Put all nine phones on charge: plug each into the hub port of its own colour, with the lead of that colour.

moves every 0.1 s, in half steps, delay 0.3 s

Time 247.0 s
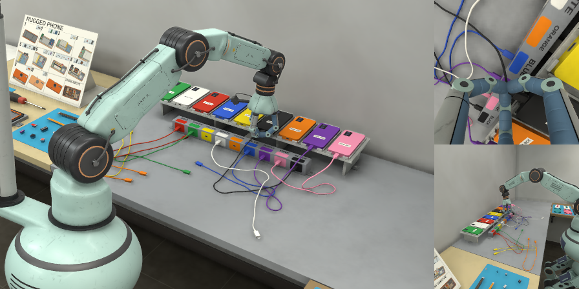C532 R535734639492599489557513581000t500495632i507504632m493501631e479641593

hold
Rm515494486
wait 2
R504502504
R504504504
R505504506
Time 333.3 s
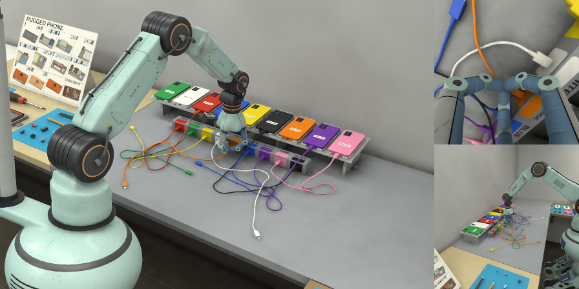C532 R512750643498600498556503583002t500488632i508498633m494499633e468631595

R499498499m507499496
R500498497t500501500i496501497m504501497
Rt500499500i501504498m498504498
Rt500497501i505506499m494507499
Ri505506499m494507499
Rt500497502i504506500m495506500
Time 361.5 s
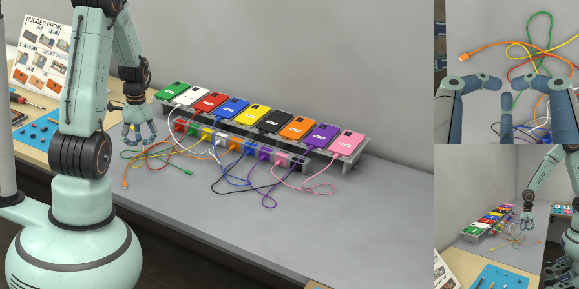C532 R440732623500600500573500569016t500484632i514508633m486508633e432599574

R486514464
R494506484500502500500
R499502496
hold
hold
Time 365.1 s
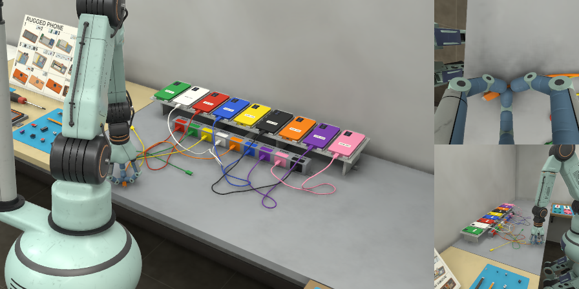C532 R429756609500600500574500567006t500491632i513508630m492504632e430609586

R501478501t500503498
R500474500m504497497
R500472500
R500482500
hold
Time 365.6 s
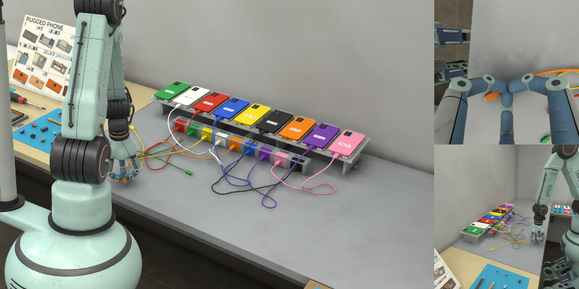C532 R429751608500600500574500567003t500492632i510506630m493505632e430607582

hold
R519494497500494500500m505496497
R543484493499484501500
R576474487499470501500
R603466484499456501500t500504498
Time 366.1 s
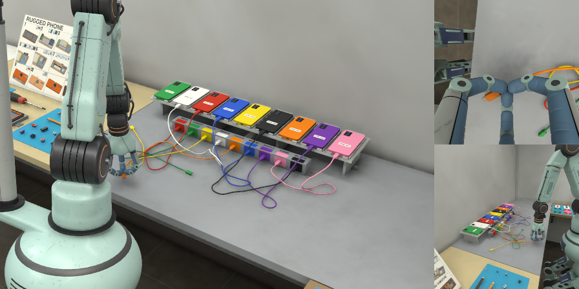C532 R429748608500600500573500568003t500492632i510506630m493505632e429604578

R617462485499444501500
R617462488497438503500
R619464491497434503500m506496496
R621468492497434503500i499499500
R622470494499434501500
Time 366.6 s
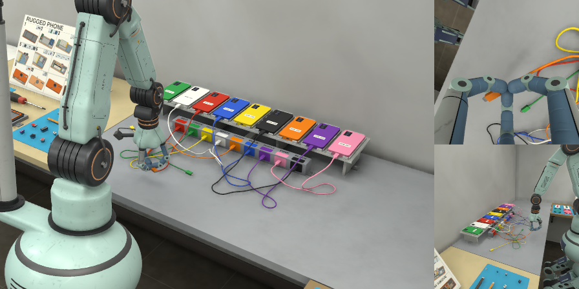C532 R454740605498600498542502591002t500492633i509505630m493505633e435601569

R623472498500434503500
R626472501498432504500
R626476504498432504500
R624480508500434503500
R624484514500436503500
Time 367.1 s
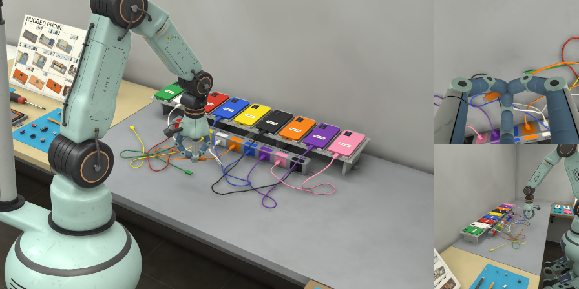C532 R487731603496600496481503598002t500492633i509505630m493505633e445603567

R627490519498434504500
R623500528500432506500
R619512540503434506500
R610522551503436506500
R597530561501436504500
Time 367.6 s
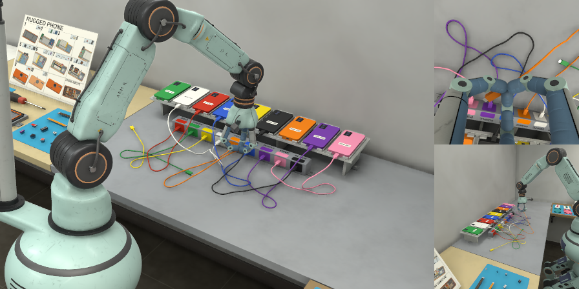C532 R522726606494600492427501568002t500492633i509505630m493505633e462613572

R582534563501440504500
R556528552501456504500
R528520537501474501500
R511510520503486500500
hold
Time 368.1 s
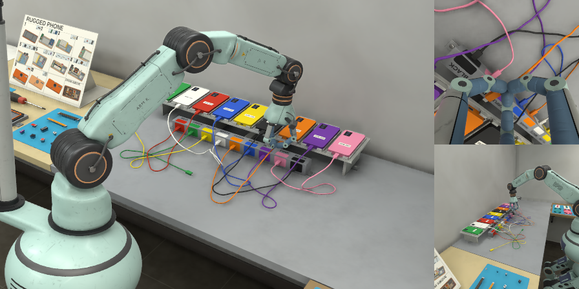C532 R548733620493599489402495517002t500492633i509505630m493505633e482637582

hold
hold
R504498504499504499500
R508494512497508497500
R507498513
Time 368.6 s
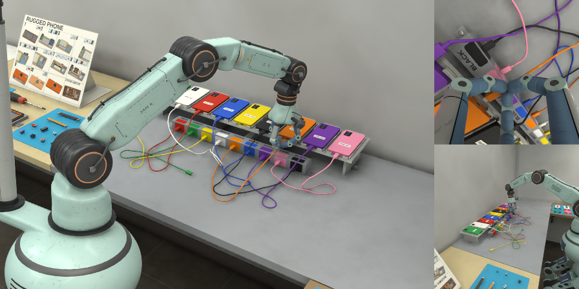C532 R550734623493599489401494508002t500492633i509505630m493505633e486644585

R502502509
R503504506
R503502506
R503502506
R504500507
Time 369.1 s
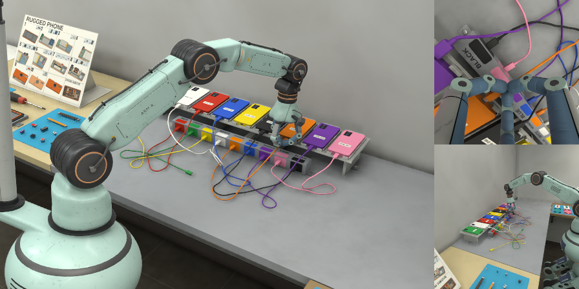C532 R551734625494599488401495512001t500493633i509505630m493505633e486647586

R505498509t500504498
R505498509
R504500507i499500500m505494496
hold
R504500507m505493496
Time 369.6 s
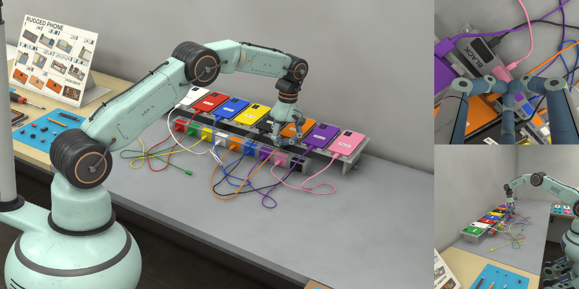C532 R552734626494599488401495512001t500494633i509505630m494507633e487649587

Rt500504497
hold
hold
R502498509
R504498513
